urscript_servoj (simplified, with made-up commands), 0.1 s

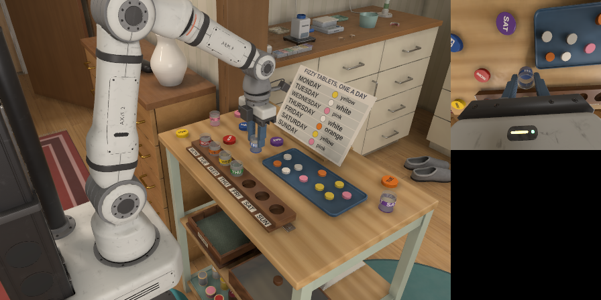R joints -2 7 117 0 55 2, 475 14 67, 1 0 -100, 0 -100 0, 34. Torso joints 319. Base. Camera -87 -713 627, 45 71 -54, 84 -54 -2
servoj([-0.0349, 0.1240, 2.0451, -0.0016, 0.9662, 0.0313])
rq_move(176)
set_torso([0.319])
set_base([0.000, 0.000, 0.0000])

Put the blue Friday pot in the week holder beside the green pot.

servoj([0.0553, 0.0501, 2.0686, -0.0042, 1.0193, -0.0574])
rq_move(190)
